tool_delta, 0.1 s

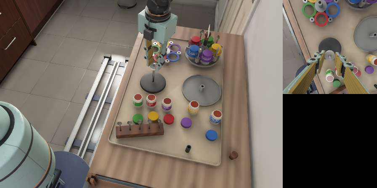R 56 716 678, 0 100 0, 79 0 -62, 35. Camera 1684, 0 81 58, 100 0 0

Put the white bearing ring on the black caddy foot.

R500500541500501500491
